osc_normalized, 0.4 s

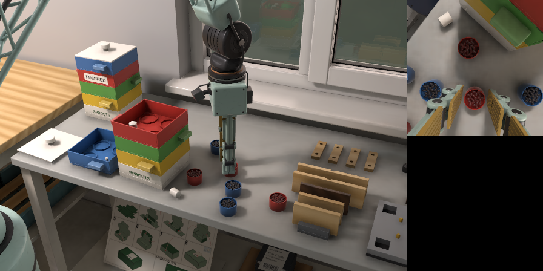R 594 -306 48, 0 0 -100, 86 51 0, 50. Base. Camera -321 -714 739, 76 39 -52, 44 -90 -3

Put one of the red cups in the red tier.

[0.000, 0.000, -0.037, 0.000, 0.000, 0.000, 0.43, 0.000, 0.000, 0.000]
